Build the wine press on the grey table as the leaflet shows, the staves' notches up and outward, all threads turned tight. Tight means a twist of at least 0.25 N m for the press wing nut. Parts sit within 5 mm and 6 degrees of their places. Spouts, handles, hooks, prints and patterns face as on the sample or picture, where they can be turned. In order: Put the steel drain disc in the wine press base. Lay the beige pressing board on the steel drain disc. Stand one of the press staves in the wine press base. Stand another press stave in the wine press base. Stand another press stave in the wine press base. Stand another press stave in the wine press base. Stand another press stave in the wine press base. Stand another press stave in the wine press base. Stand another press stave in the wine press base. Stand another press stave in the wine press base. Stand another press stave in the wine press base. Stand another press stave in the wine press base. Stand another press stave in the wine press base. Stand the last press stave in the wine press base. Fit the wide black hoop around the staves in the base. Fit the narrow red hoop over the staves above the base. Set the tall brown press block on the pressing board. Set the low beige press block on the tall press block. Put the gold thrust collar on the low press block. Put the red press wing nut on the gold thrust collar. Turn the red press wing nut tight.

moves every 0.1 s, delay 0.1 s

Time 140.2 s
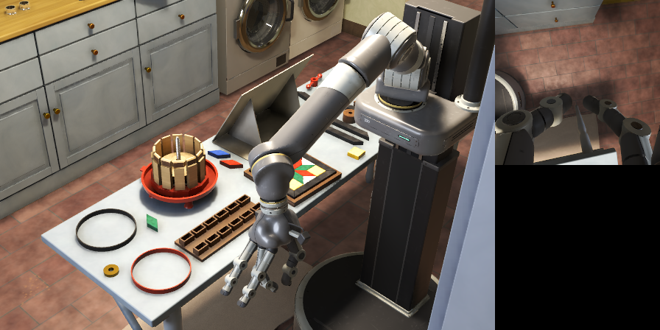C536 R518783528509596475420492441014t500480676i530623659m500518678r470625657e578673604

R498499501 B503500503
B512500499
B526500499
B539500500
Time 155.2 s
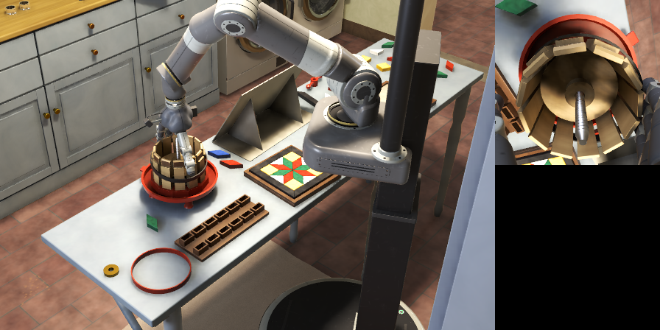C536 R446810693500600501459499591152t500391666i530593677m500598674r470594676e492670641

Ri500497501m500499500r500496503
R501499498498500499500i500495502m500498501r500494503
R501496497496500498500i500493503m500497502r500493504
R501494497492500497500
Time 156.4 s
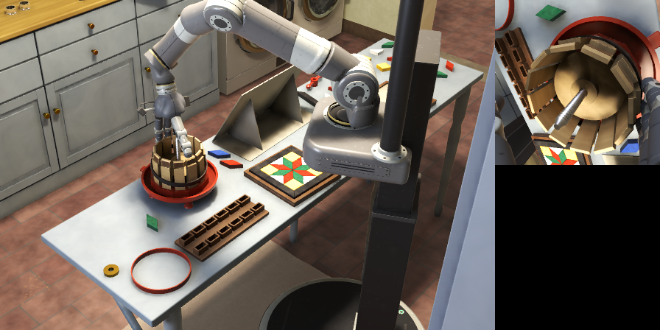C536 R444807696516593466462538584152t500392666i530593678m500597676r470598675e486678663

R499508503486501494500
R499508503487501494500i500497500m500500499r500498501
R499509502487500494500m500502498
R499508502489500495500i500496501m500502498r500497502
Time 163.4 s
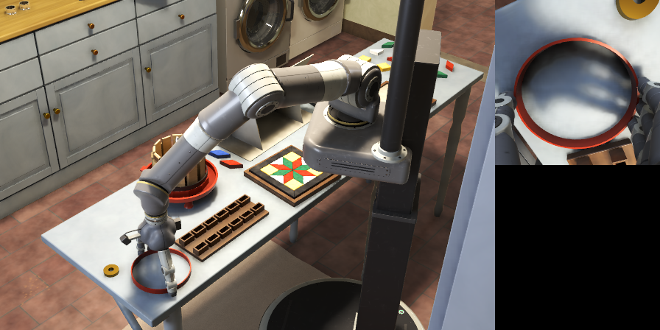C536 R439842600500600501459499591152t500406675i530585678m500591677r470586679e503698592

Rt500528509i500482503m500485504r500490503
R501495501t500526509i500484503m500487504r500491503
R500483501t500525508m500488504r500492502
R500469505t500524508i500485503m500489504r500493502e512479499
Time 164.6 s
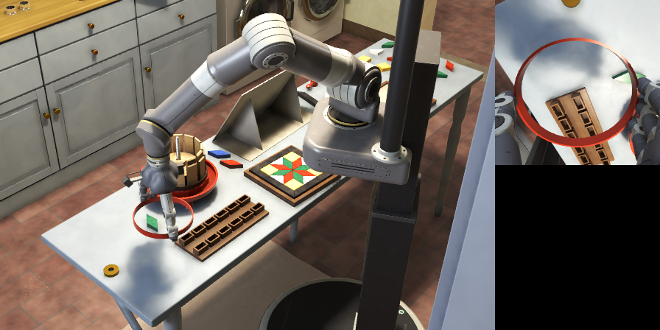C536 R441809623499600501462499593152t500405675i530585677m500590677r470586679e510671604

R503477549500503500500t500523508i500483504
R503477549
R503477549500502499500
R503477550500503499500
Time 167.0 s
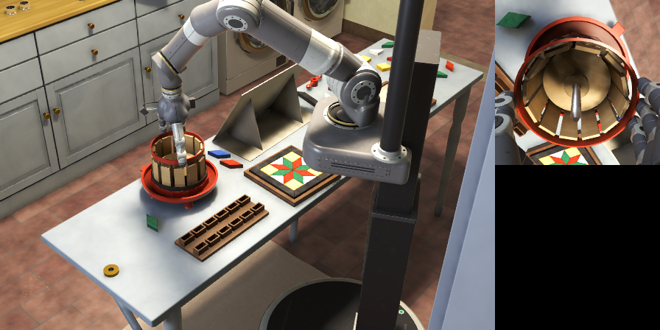C536 R445803695503600500476500597152t500405675i530584677m500590677r470586679e494667641

R500507500t500519507i500482504m500492503r500495501
R500503500
hold
Rr500496502
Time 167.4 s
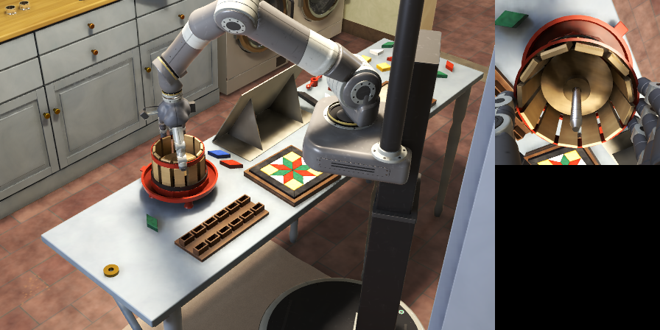C536 R445806695502600500476500597152t500405675i530584677m500591677r470586678e493669642

hold
R500500500t500509504i500491503m500496502r500498501
R500501500t500499500i500499500m500499500r500499500
Rt500499500i500501500m500501500r500501500
R500500500t500498499i500503500m500503500r500503500
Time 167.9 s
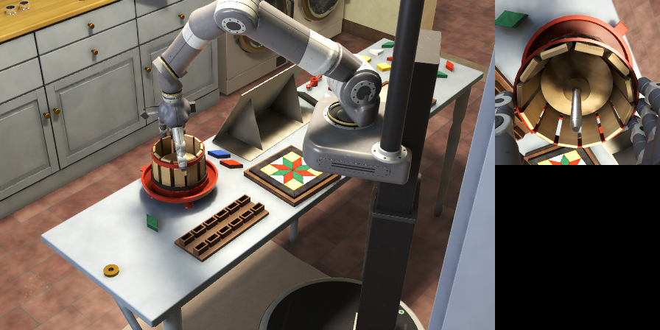C536 R445806695502600500476500597152t500403674i530585677m500591676r470586679e493669642

R500499500t500498498i500504500m500504499r500504499
Rt500494495i500511498m500507497r500508496
R500495500t500492494i500513495m500508495r500511494
R500487500t500496498i500510496m500506497
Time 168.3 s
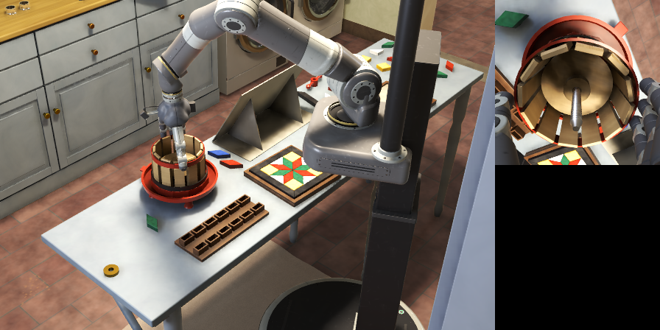C536 R445805695502600500476500597152t500400671i530594675m500597675r470592677e493669642

R501482500m500503498
R501483500
R500489500m500499500
R499495500
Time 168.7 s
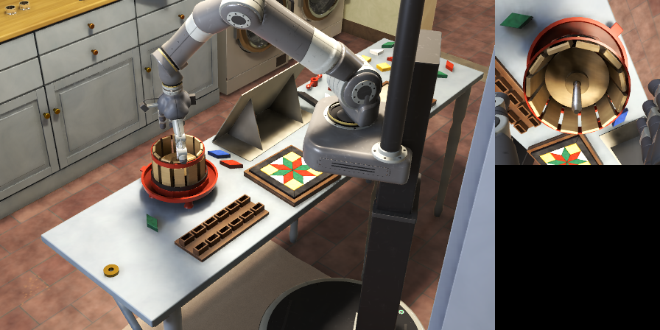C536 R445798695502600500476500597152t500397670i530600672m500601672r470600673e496665641

R499499500500500499500t500501500
R500500500
hold
Ri500501499r500502499
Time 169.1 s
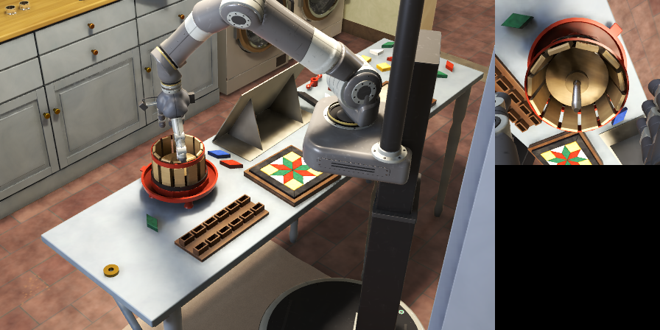C536 R445798695503600500476500597152t500398670i530601672m500600672r470600672e496665641

Rt500502502i500508496m500497502r500508496
Rt500506504i500515491m500494504r500515492
Rt500509505i500520487m500492505r500520488
Ri500514491m500493504r500514491
Rt500505503r500510492
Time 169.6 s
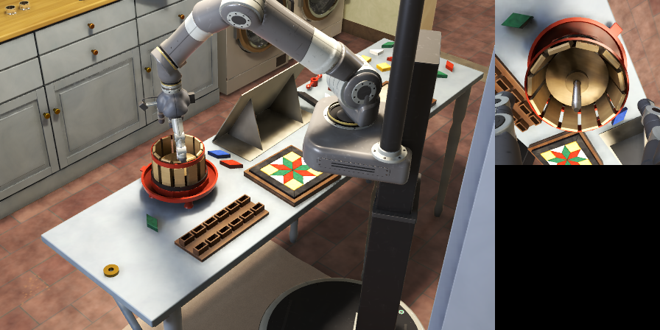C536 R445798695503600500476500597152t500404674i530617662m500594676r470617663e496665641

Ri500505497r500505495
Ri500503497
Ri500502498
R501493500t500510500m500491500e502498497
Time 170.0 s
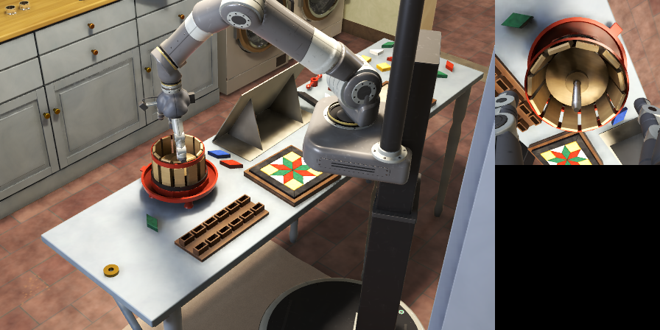C536 R445798695503600500476500597152t500406676i530623659m500591678r470624657e496665641

R501482501t500513500m500487500e508492497
R505469505m500488500e515484500
R511459512t500509499m500489500e521477503
R519459520t500508500m500488500e523475508
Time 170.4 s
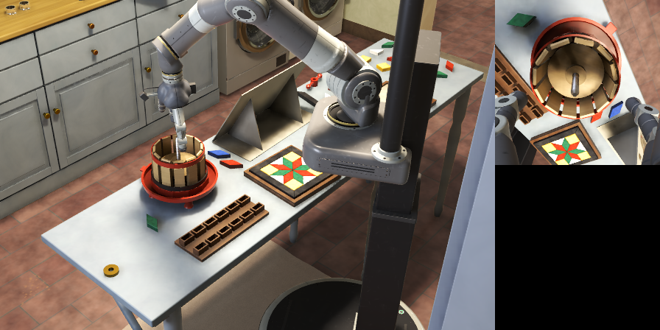C536 R447788696503600501476500597136t500419676i530621660m500578678r470624657e500661640

R527466527t500507500m500488500e522478513
R532475533t500507500m500488500e520481516
R535483537500500500500t500507500m500488500e516485518
R537490538t500507500m500488500e512488519
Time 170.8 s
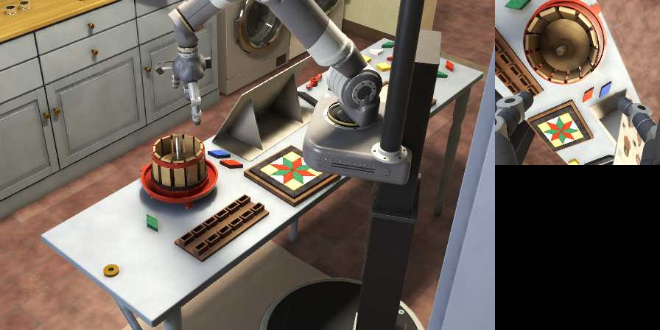C536 R459774709502600501476500597113t500427676i530621660m500563678r470624657e510651645

R539495538t500508500m500488500e510491520
R539497538t500509500m500488500e508493520
R539498537t500509500m500488500
R539499536t500510500m500495500
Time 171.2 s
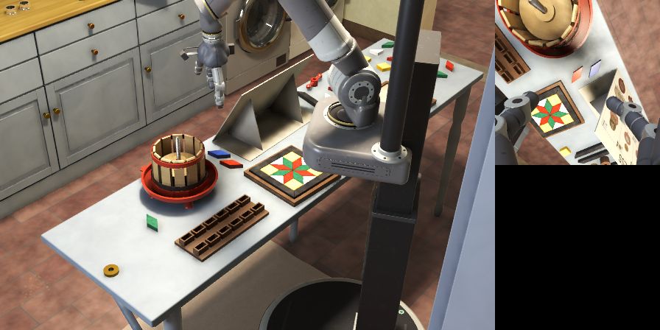C536 R476772726502600500476500597090t500436676i530621660m500549678r470624657e515646654

R540499536501500500500t500510500m500495500
R541499536t500510500m500496500
R541498535t500509499
R542498534500500500500t500511500m500498500
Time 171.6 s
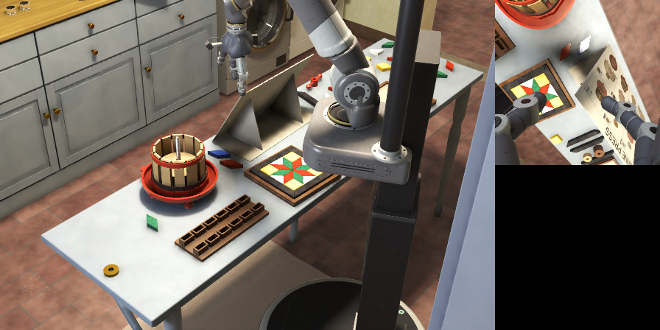C536 R494771742501600501475499597073t500446676i530621660m500543678r470624657e519644664

R542499533t500502499m500494499r500500501
R543499532501500500500t500511499i500501499m500481496r500498502e505501521
R544499532t500501500i500504497m500499500r500500501
R544498530t500512499i500502499m500491499r500497503
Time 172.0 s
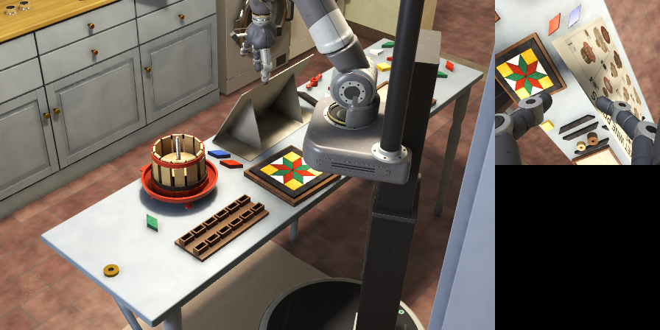C536 R513771756501600501475499597054t500455676i530620661m500532676r470624658e522644675

R545498530t500501500i500504496m500511502r500504496
R545499529r500504497
R545499528501500500500i500502498
R546498528i500505496
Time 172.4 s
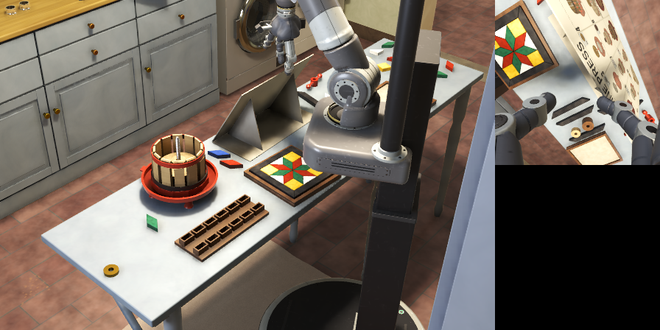C536 R533770770501600501475499597058t500458675i530621660m500539678r470625657e526645686

R548498527
R548499526i500503497
R547499525501500501500e512509527
R548499524
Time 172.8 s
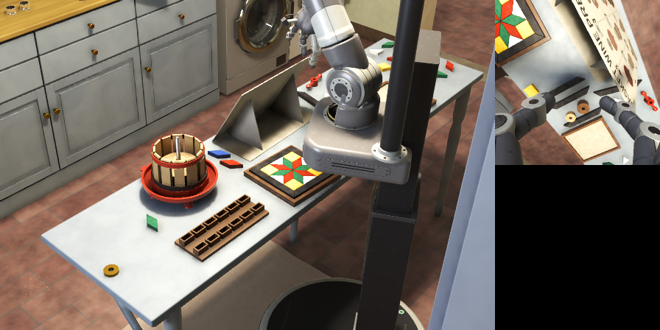C536 R554770782500600502475499597061t500457675i530625657m500541678r470624658e532647698

R549499524
R548502524
R548508523
R545517521
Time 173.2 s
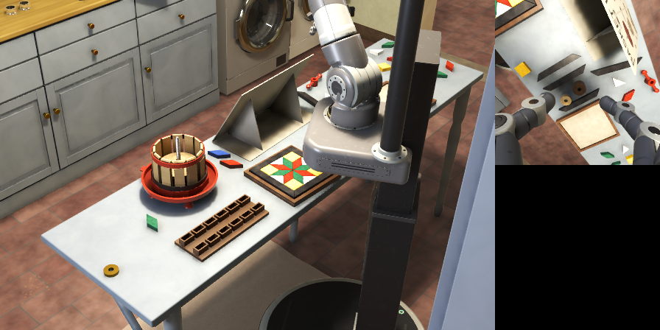C536 R576770792500600502475498597061t500457675i530625657m500541678r470624658e539652711

R541526519
R534535516501500500500
R526543512
R517548507
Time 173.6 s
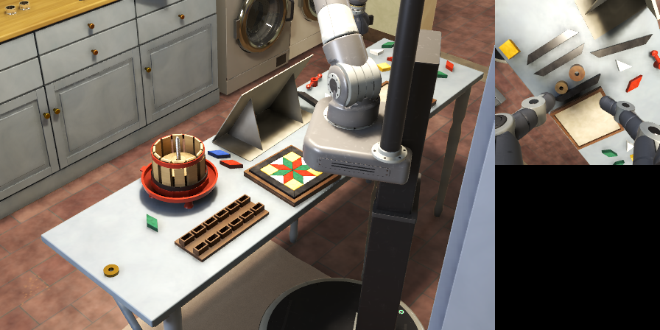C536 R592783800499600501475498597061t500457675i530625657m500541678r470624658e547662725

R509552504e505528523
R503554502e502529521
R500554500e502529519
R499553499
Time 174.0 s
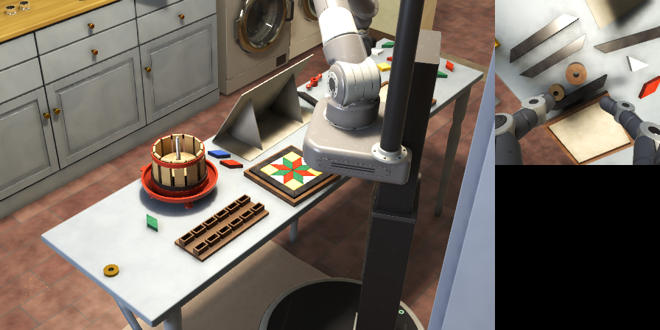C536 R597806802499600502475498597061t500457675i530625657m500541678r470624658e551675737

R498552499
R498545499
R498533500
R499519500
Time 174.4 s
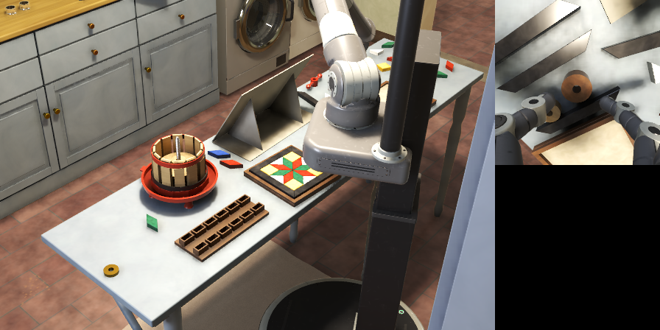C536 R596828802499600502475498597061t500457675i530625657m500541678r470624658e554688744

R499508499
hold
hold
hold
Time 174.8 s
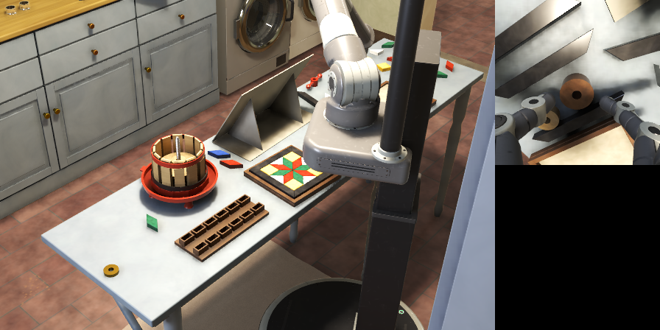C536 R596831802499600502475498597061t500457675i530625657m500541678r470624658e554691746

R500507501
R500515501
R501517500
R501514500
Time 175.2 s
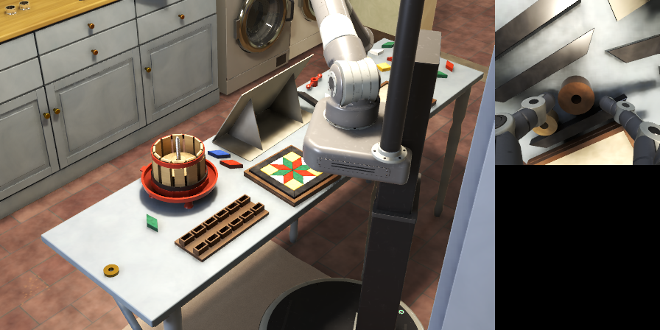C536 R596835802499600502475498597061t500457675i530625657m500541678r470624658e555694747

R500508499
hold
hold
hold
R500500500t500504500m500496500
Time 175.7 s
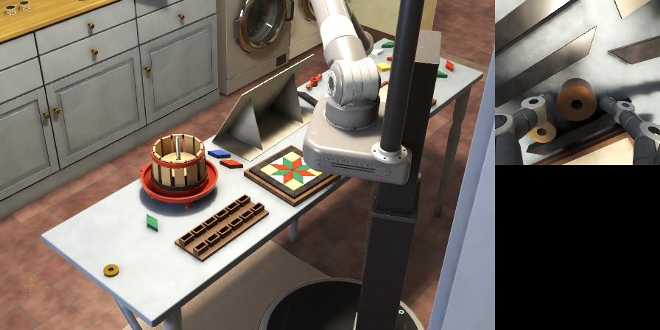C536 R596838802499600502475498597061t500457675i530625657m500541678r470624658e556696748

R500501500m500495500
R500501500t500505500m500495500
R500501500t500505500m500495500
Rm500495500
Rt500501500m500495500
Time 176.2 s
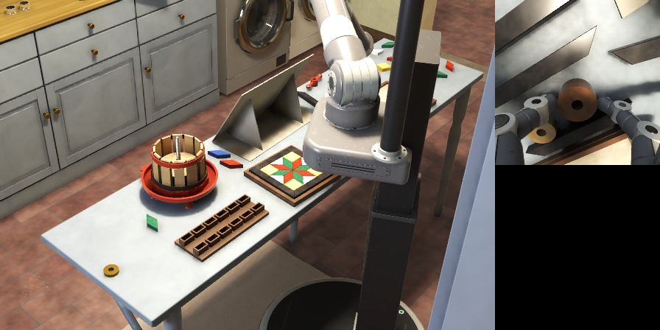C536 R596839802499600502475498597052t500461676i530625657m500536678r470624658e556697748

Rt500504499i500498502m500492498r500499500
Rt500510498i500493506m500483496r500496503
R500498500t500516496m500477493r500492506
R500488500i500492506r500493506
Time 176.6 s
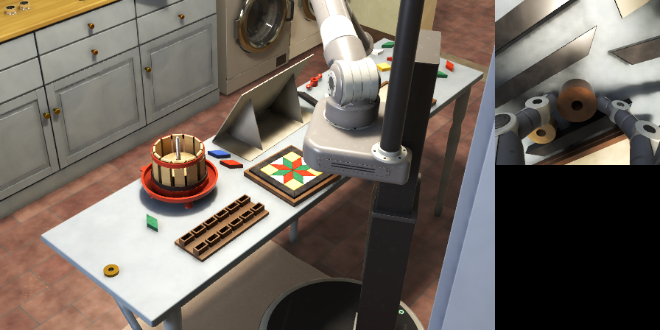C536 R596839802499600502475498597048t500462676i530623658m500534678r470620661e556697748

R500475500t500517496i500492506m500477493r500495504e494484493
R500461500i500492506r500497502e492475489
R500451500i500492505r500497502e492469485
R499447500i500492505m500476493r500497502e493467483
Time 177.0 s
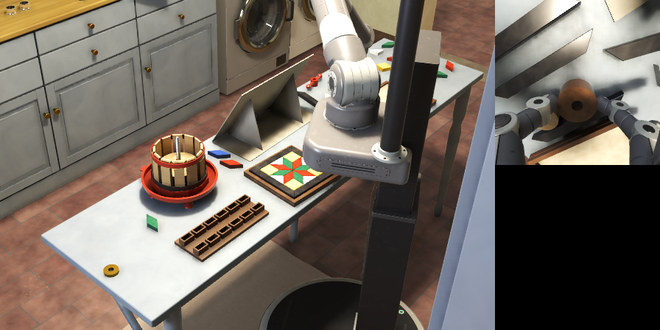C536 R596828802500600503475497597047t500463675i530613666m500533678r470611668e554690745

R500446499i500492505r500497502e494469482
R500446500i500492505e494470481
R500446500i500492505e495472481
R497446499e495473480
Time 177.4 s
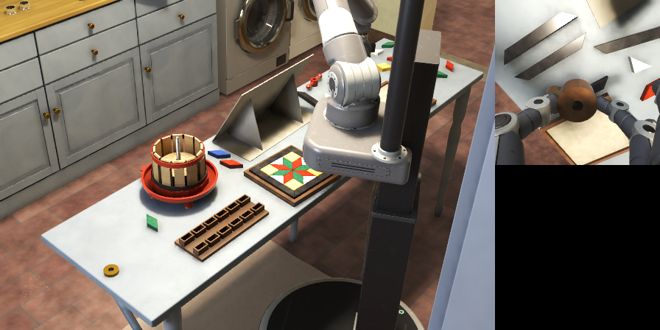C536 R596805802500600503475497597046t500464675i530604672m500533678r470607671e551675737

R494447498e495475479
R487449496e492476477
R479453494
R468460492
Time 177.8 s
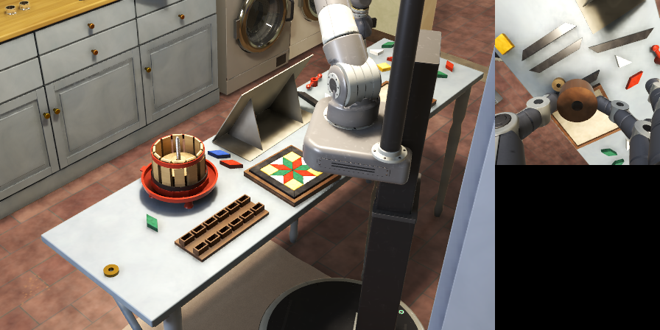C536 R593781801499600503475497597046t500464675i530598675m500533678r470607671e548663727

R459468490
R453478488
R450487486
R450494485
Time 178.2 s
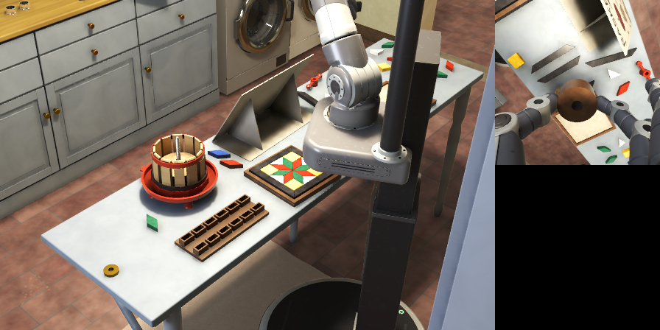C536 R576767797499600503475497597046t500464675i530598675m500533678r470607671e541654714

R449499484e479494478
R449501483e479496478
R449502482e482496478
R450502481e484496478
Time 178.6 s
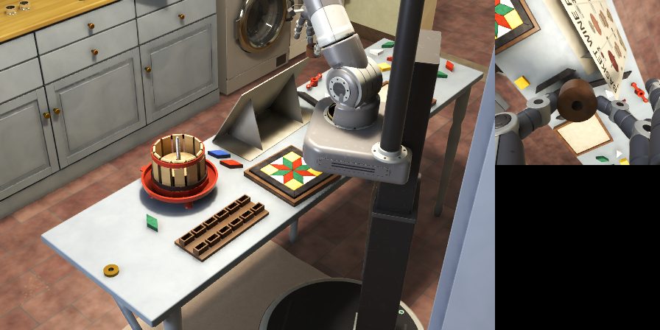C536 R554766790500600503475497597046t500464675i530598675m500533678r470607671e532650703

R451502479e485496478
R451502478e485496478
R452502477e486497478
R453501475
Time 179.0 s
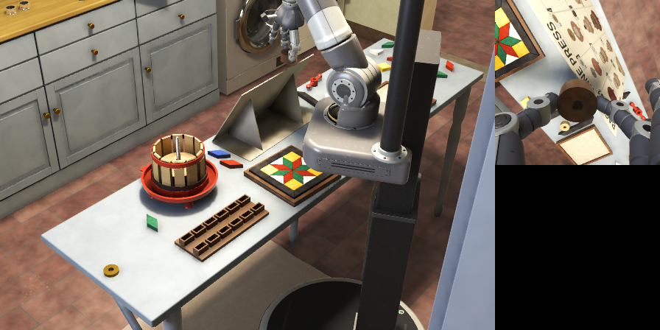C536 R532767781500600503475497597046t500464675i530598675m500533678r470607671e525649693

R454501473
R455502471
R455502470
R457502468
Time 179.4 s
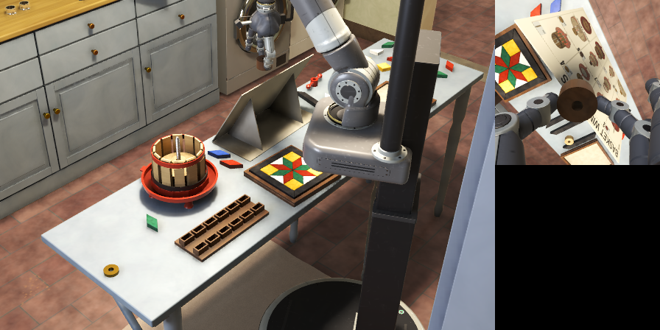C536 R511767769500600503475497597046t500464675i530598675m500533678r470607671e520647683

R459502467
R460502465
R460501464e492501474
R462501462
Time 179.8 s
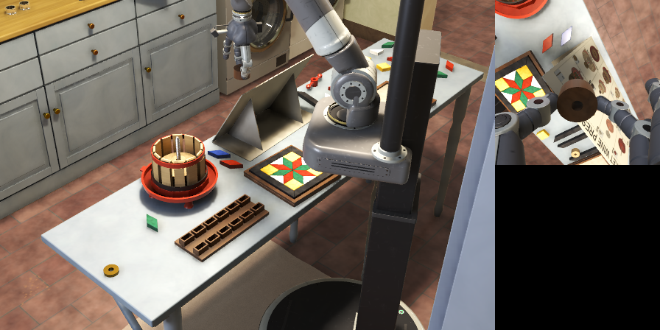C536 R490768752500600503475497597046t500464675i530598675m500533678r470607671e516647669

R463502461
R465502461
R466502460
R467502458
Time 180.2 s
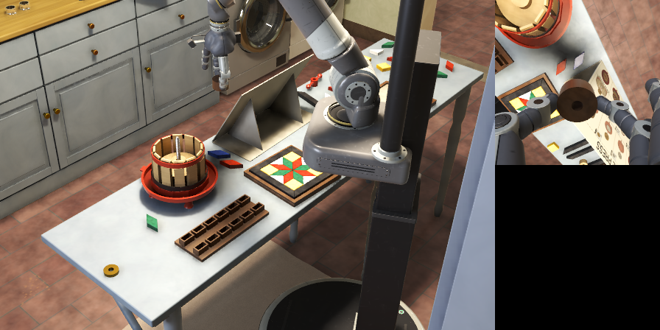C536 R476769737500600503475497597046t500464675i530598675m500533678r470607671e514647661

R467502458
R468503458e495505476
R469505457e494506475
R470508457
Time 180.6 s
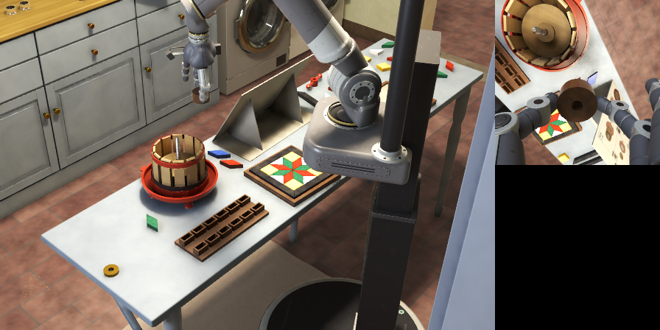C536 R461770718500600503475497597046t500464675i530598675m500533678r470607671e513649650

R471513458
R474521463499500501500
R479528469
R488527482
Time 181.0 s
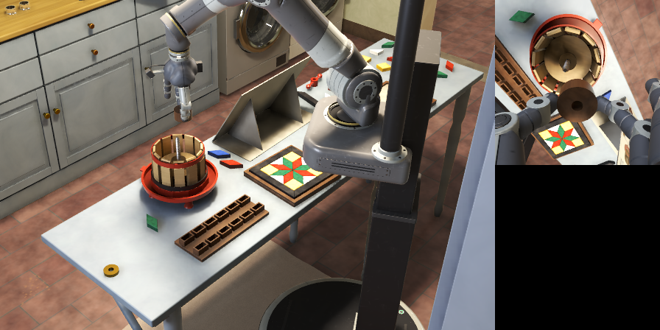C536 R449776700500600502475498597046t500464675i530598675m500533678r470607671e508653641

R496522493
R500512499
hold
hold
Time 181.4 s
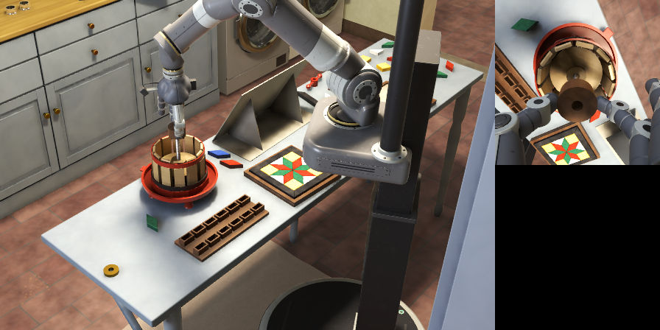C536 R445786695499600502475498597046t500464675i530598675m500533678r470607671e504658639

R500500500
R500501500
R499506500
R499513499501500499500
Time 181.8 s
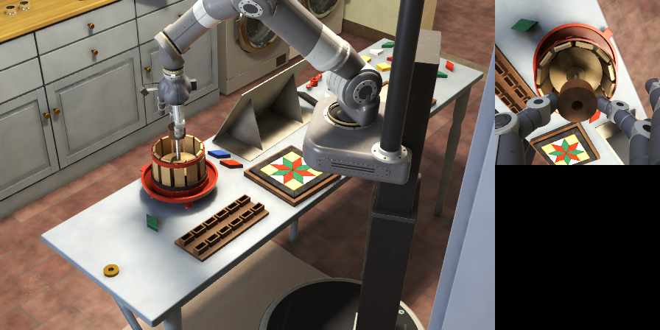C536 R445786694499600502475498597046t500464675i530598675m500533678r470607671e504658639

R499521499
R500527500
R501534500e484518502
R500538501e482521502
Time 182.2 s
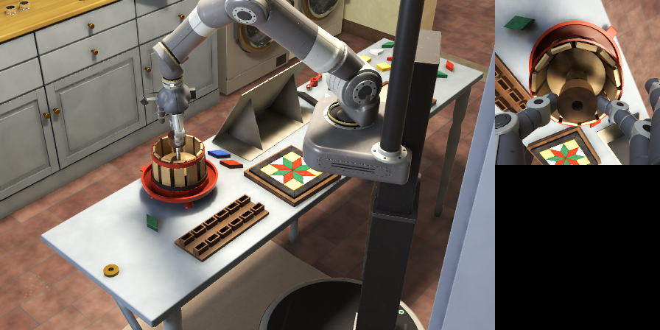C536 R445795694500600503475497597046t500464675i530598675m500533678r470607671e499663639

R500531500
R500520500
R501509500
hold
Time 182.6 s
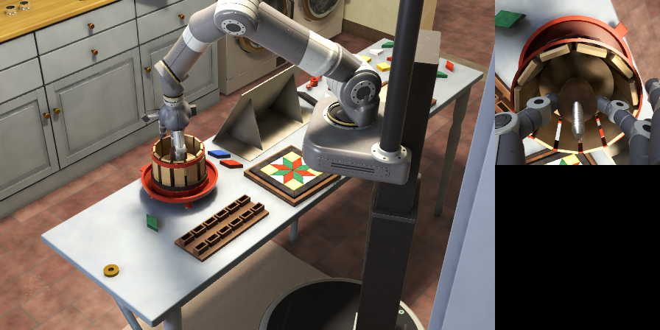C536 R445808694500600503475498597046t500464675i530598675m500533678r470607671e493670640

hold
hold
R500501500t500508498m500488497
Rt500501500m500499500
Rt500498500m500501500
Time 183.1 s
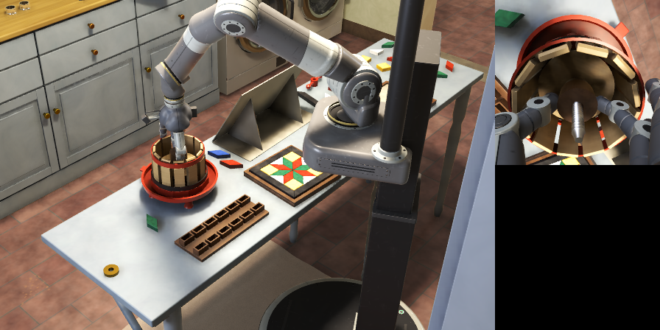C536 R445809694500600503475497597046t500464675i530598675m500533678r470607671e492670641

R500498500t500497500m500502500
R500487500t500496500m500503500
R500474500t500494500i500507496m500507500r500505497
R502460502500501500500t500496500i500515491m500506500r500510493
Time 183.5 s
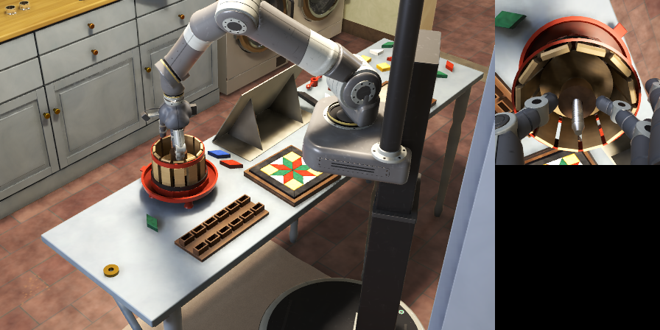C536 R445805694500600503475497597053t500461675i530598675m500536678r470607671e494669640

R504451504500502500500t500497500i500520487m500504500r500513490
R508448510500504500500i500518487r500512490
R513450516500507499500r500508493
R520457525499511499500i500507494r500509492e519482503
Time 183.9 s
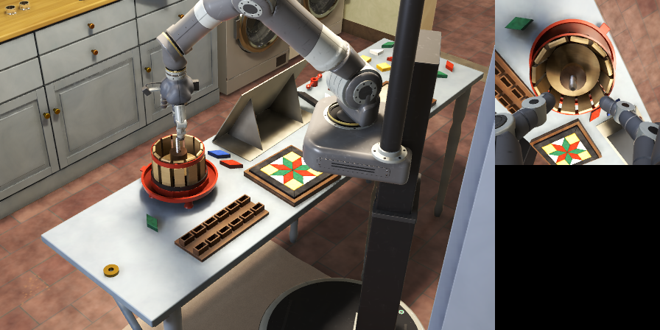C536 R448784697499600503480497598061t500457675i530619662m500541678r470617663e504658639

R526465532499515499500i500504496e515486507
R530475537500518499500r500505496
R533484540500519499500r500504496
R536492541500519499500i500501499r500502498
